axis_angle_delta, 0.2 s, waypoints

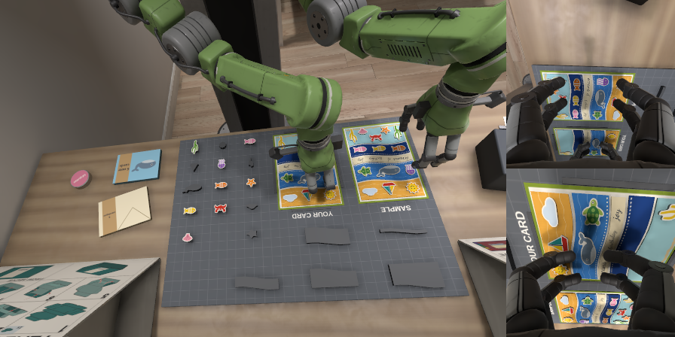R 442 187 825, 0 8 -100, -100 -7 0, 36, tips 19 -27 131, 18 25 131, -18 21 130, -18 -22 130. L 423 403 880, 0 0 -100, 100 0 0, 76, tips 18 46 147, 18 -46 147, -18 -46 147, -18 46 147. Base. Camera 730 114 1415, -47 -11 -88, 3 99 -15

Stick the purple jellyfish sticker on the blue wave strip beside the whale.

right position: -1.9 -7.1 1.2; rotation: -0.46 0.77 0.43 0.2; gripper: 2.9; thumb: 0.0 0.4 -0.1; index: 0.0 -0.2 0.0; middle: 0.0 0.0 0.0; ring: 0.0 -0.1 0.0
left position: -0.1 0.0 0.0; rotation: 0.15 -0.11 -0.98 0.9; gripper: 7.6; thumb: 0.0 0.0 0.0; index: 0.0 -0.1 0.0; middle: 0.0 -0.1 0.0; ring: 0.0 0.0 0.0
base: 0.0 0.0 0.0
